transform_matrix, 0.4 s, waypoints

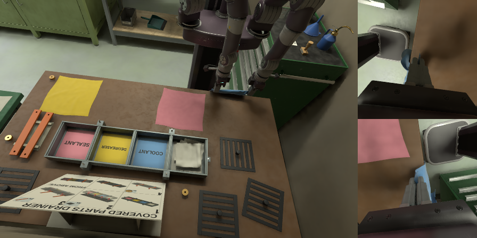R 317 11 45, 0 0 -100, -100 0 0, 7. L 314 208 44, -1 0 -100, 100 1 -1, 3. Base. Camera 1027 -207 812, -53 2 -85, -9 99 8
right matrix: -0.001 -1.000 0.000 0.317 -1.000 0.001 0.002 0.011 -0.002 0.000 -1.000 0.045; gripper: 0.007
left matrix: -0.005 1.000 -0.006 0.314 1.000 0.005 0.001 0.208 0.001 -0.006 -1.000 0.044; gripper: 0.003
base: 0.000 0.000 0.000

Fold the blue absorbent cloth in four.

right matrix: -0.001 -1.000 0.005 0.354 -1.000 0.001 0.003 0.010 -0.003 -0.005 -1.000 0.037; gripper: 0.005
left matrix: -0.006 1.000 -0.002 0.350 1.000 0.006 0.001 0.208 0.001 -0.002 -1.000 0.037; gripper: 0.002
